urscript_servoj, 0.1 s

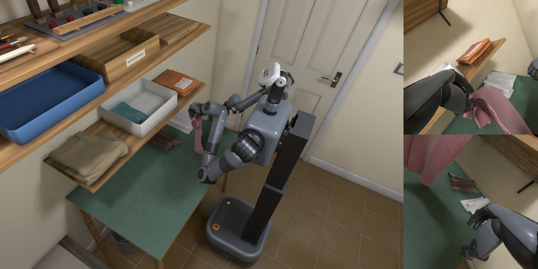R joints -7 86 -40 117 30 -14 36, 439 -344 100, 5 2 -100, 89 45 5, 48, tips 17 14 124, 27 79 125, 6 79 124, -15 79 121. L joints 25 13 -46 135 0 -98 36, 455 -32 367, 21 -10 -97, -89 40 -23, 2, tips 19 -42 123, 25 -65 124, 6 -57 127, -13 -53 121. Torso joints 746. Base. Camera -58 998 1365, 29 -64 -71, -88 -47 7
servoj([-0.1260, 1.5030, -0.7034, 2.0416, 0.5278, -0.2373, 0.6335]) # right
rq_move(126) # right
set_thumb([0.017, 0.014, 0.124]) # right
set_index([0.027, 0.079, 0.125]) # right
set_middle([0.006, 0.079, 0.124]) # right
set_ring([-0.015, 0.079, 0.121]) # right
servoj([0.4386, 0.2296, -0.7958, 2.3567, 0.0067, -1.7049, 0.6266]) # left
rq_move(249) # left
set_thumb([0.019, -0.042, 0.123]) # left
set_index([0.025, -0.065, 0.124]) # left
set_middle([0.006, -0.057, 0.127]) # left
set_ring([-0.013, -0.053, 0.121]) # left
set_torso([0.746])
set_base([0.000, 0.000, 0.0000])

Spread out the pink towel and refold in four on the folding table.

set_thumb([0.017, 0.015, 0.124]) # right
set_index([0.026, 0.079, 0.125]) # right
servoj([0.3767, 0.2541, -0.8189, 2.3434, -0.0390, -1.6947, 0.6644]) # left
rq_move(255) # left
set_thumb([0.021, -0.070, 0.107]) # left
set_index([0.024, -0.048, 0.118]) # left
set_middle([0.006, -0.041, 0.119]) # left
